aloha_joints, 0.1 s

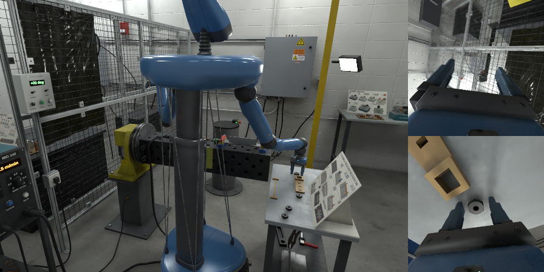R joints 27 28 57 0 -84 -21, 538 -445 17, 0 0 -100, 9 100 0, 57. L joints 60 35 135 1 -105 0, 346 676 551, 46 78 -42, -86 50 0, 94. Torso joints 650. Base. Camera -1107 -709 791, 81 50 -31, 53 -85 1
[1.052, 0.615, 2.356, 0.011, -1.836, 0.001, 1.00, 0.465, 0.481, 0.989, 0.002, -1.472, -0.374, 0.61, 0.650, 0.000, 0.000, 0.000]

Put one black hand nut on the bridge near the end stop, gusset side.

[1.052, 0.615, 2.355, 0.011, -1.836, 0.001, 1.00, 0.465, 0.480, 0.990, 0.001, -1.472, -0.374, 0.21, 0.650, 0.000, 0.000, 0.000]
